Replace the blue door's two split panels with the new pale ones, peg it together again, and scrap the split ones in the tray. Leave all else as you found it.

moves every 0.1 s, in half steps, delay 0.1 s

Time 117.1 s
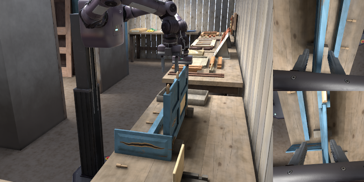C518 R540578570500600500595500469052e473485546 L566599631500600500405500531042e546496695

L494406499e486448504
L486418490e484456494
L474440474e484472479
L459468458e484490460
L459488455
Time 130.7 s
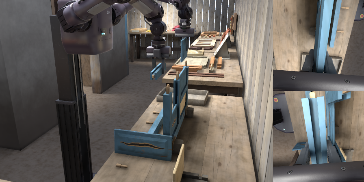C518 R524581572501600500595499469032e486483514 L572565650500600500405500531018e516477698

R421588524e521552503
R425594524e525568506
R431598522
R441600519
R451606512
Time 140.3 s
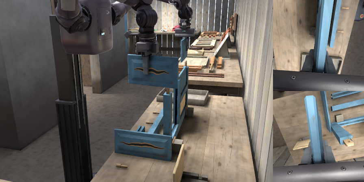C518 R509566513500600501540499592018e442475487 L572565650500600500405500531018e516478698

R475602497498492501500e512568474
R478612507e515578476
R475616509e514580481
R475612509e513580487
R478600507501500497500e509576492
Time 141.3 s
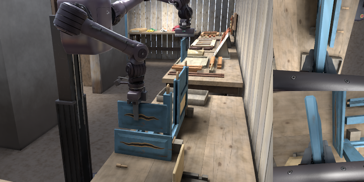C518 R498616513500600500531500595018e444509478 L572565650500600500405500531018e516478698

hold
hold
hold
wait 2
R499498503
hold
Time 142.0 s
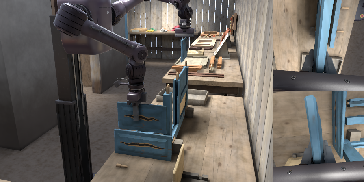C518 R498616513500600500531500595018e444509478 L572565650500600500405500531018e516477698

hold
hold
R494506506497500499500
R491520513494500502500
R490542521492500503500
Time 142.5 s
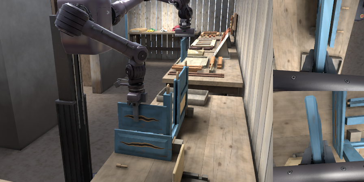C518 R498617514500600499532500595018e445509479 L572565650500600500405500531018e516477698

R489562528489500502500
R491576530489500502500
R494580528491500501500e550558527
R498584523e539562527
R497584518
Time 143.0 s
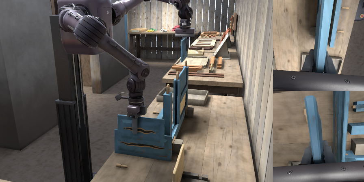C518 R496635521497600491531510594018e459519484 L572565650500600500405500531018e516477698

R500578514
R500568512499500498500
R503552508
R502538506
R499528503
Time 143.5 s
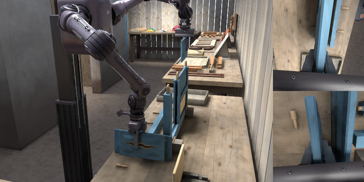C518 R497657525497599490532510594018e466532491 L572565650500600500405500531018e516477698

R497524502500500500510
R498512501500500500505
R498502501
hold
hold
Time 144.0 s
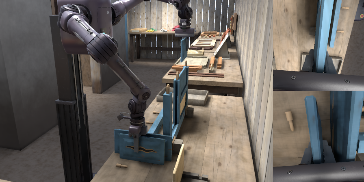C518 R497661525497599490531511594019e467536493 L572565650500600500405500531018e516477698

hold
hold
hold
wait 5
R497496499
R497486499
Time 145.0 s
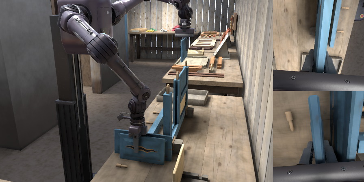C518 R497661525497599490531510594023e467536493 L572565650500600500405500531018e516477698

R498474501
R498462504
R499454503
R500452504
R499452506
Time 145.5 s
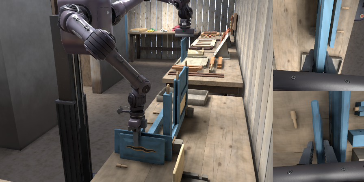C518 R497654526498599490531510594023e465532491 L572565650500600500405500531018e516477698

R499452506e499472491
R499452503500500500519e500472493
R499454498500504500500e495472489
R496456490500512500500
R496456467500530500500
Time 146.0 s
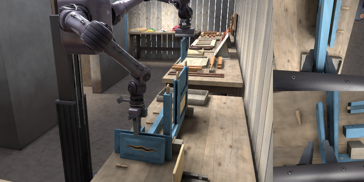C518 R498641527498599490532510594023e464524487 L572565650500600500405500531018e516477698

R496456446500546500500
R500454433500558500500
R508456431502564499500
R530470436502566496500
R554484444502566496500
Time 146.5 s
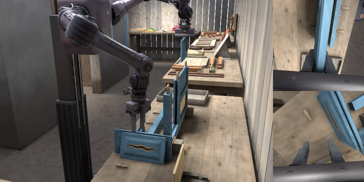C518 R499627511494600493575509566042e452518481 L572565650500600500405500531018e516477698

R570492450501564494500
R576496452501564494500e539506516
R577498453501566494500e544510521
R579496452500566493500e546514523
R577500453500564493500e554516529
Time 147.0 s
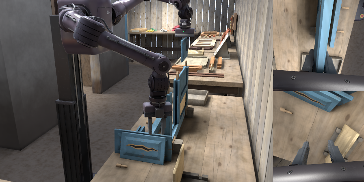C518 R518626498496600498599505515042e458520484 L572565650500600500405500531018e516477698

R577502453501558494500
R569516463501542494500
R558532472500524496500
R540530481499510498500
R524520489
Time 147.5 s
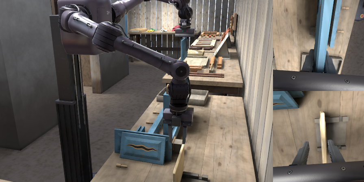C518 R539631486500600500595500469042e472526493 L572565650500600500405500531018e516478698

R507510496
hold
R494498499
hold
R497500499
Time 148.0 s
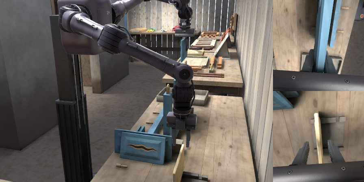C518 R541633485500600500595500469042e476528498 L572565650500600500405500531018e516478698

R496510498
R494522494
R491542487
R488558481
R489564483
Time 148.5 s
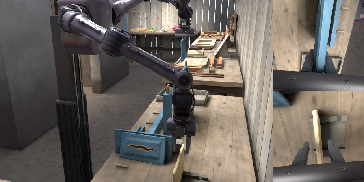C518 R541639484500600500595500469042e478532501 L572565650500600500405500531018e516478698

R490562488e533560581
R494554494499500498500e522562583
R499544498498500497500e505554561
R498532501e493540533
R491524501e490526514
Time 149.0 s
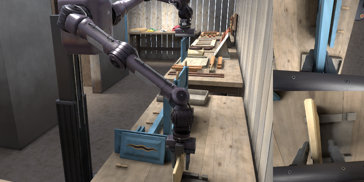C518 R541656480500600500595500469042e484547519 L572565650500600500405500531018e516477698

R489512502
hold
hold
R494494502500500500460
R494494502500500500460
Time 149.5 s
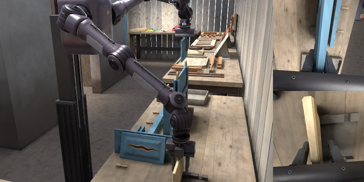C518 R540660480500600499595499469042e482550520 L572565650500600500405500531018e516477698

R492494503500500500460
hold
R494494502502500499473
hold
R496496500499500498500
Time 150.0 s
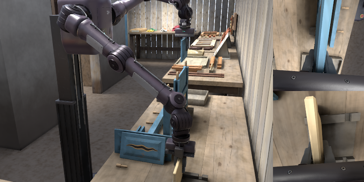C518 R540660480500600500595500469018e482550520 L572565650500600500405500531018e516477698

hold
hold
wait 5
R496494500
R496484500e505480485
R496470500
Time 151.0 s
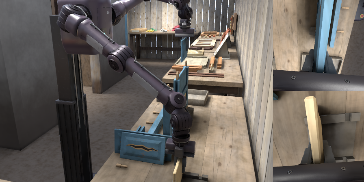C518 R540660480500600500595500469018e482550520 L572565650500600500405500531018e516477698

R493452500
R494440502
R490426506
R489416509
R490398511
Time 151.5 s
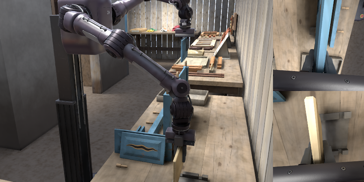C518 R540645481501600499595499469018e481533505 L572565650500600500405500531018e516477698

R489384512
R490374514
R488374515
R489374512
R489376512
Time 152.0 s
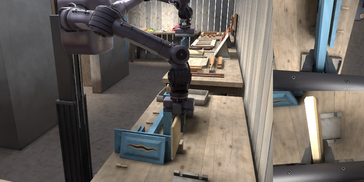C518 R538613484501600499595499469018e471511491 L572565650500600500405500531018e516477698

R491378515
R492380521
R496390535e500440512
R500402552e508434521
R505416575e517436530
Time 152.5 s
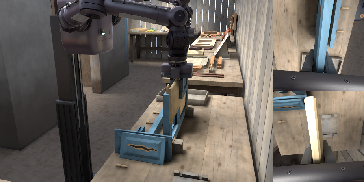C518 R537581490501600500595499469018e464496488 L572565650500600500405500531018e516477698

R508430594e524442537
R511444607e531452542
R512456611e536460546
R510472617e542474547
R510486619e546478554
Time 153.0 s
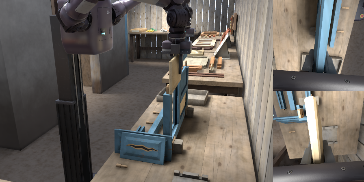C518 R540566514501600499595499469018e468480496 L572565650500600500405500531018e516477698

R510496619e546480558
R510500619e550490560
R509502622e553502561
R510504619e554508565
R508504606e546508565
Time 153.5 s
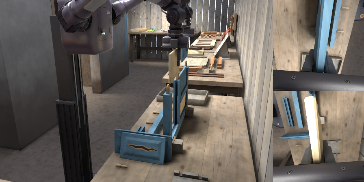C518 R544566551500600499595499469018e480476511 L572565650500600500405500531018e516477698

R505502589e538508559
R503500560e526508545
R500500533e517506530
R497498514
hold
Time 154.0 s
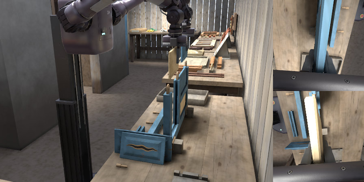C518 R546567570500600499595499469018e488478524 L572565650500600500405500531018e516477698

hold
hold
R494506494
R492516491499500503500
R494518490
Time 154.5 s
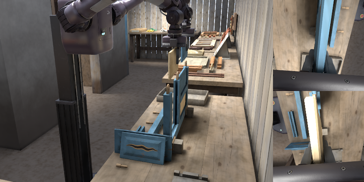C518 R546568569501600500595499469018e488478524 L572565650500600500405500531018e516477698

R496516493500500500500
R495516496
R494518499502500499500
R494520499
R496520498502500499500
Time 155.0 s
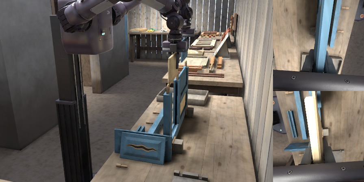C518 R545574568500600500595500469018e489481523 L572565650500600500405500531018e516477698

R497518499
R497516502502500499500
R498516504
R498516501
R497514499
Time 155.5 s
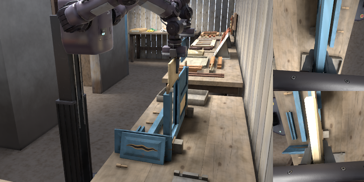C518 R545579569500600502595500469018e491485522 L572565650500600500405500531018e516477698

R496510500
R496506500
R497504499
R496502498
R495502496
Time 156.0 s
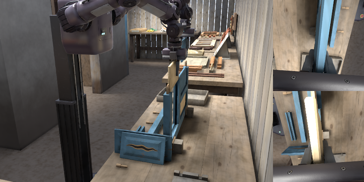C518 R545582569500600502595500469018e491486522 L572565650500600500405500531018e516477698

R494500494
R496500493
R495498492
R495498492
R494500494
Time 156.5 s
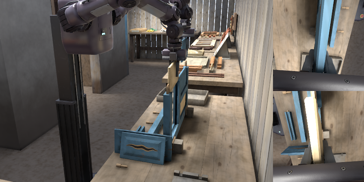C518 R545583568500600502595500469018e491487521 L572565650500600500405500531018e516477698

R494504494496500500500
R495508496
R496510498
R497512499498500501500
R498512501
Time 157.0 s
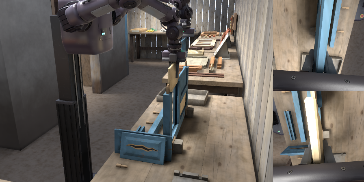C518 R545585568500600500595500469018e492488522 L572565650500600500405500531018e516477698

hold
R496500500
hold
hold
R496508498e506502513
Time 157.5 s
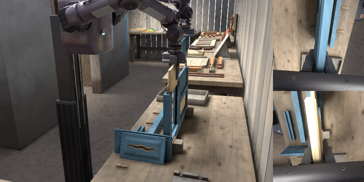C518 R545587568500600500595500469018e492489523 L572565650500600500405500531018e516477698

R496524498498500501500
R496546498
R497566499
R497576499
R496578498
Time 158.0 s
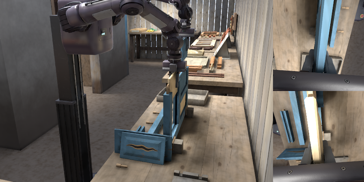C518 R545597568499600499595501469018e495494525 L572565650500600500405500531018e516478698

R496580498
R496580498e513550520
R496580498e512550523
R496580498e509554525
R496580498
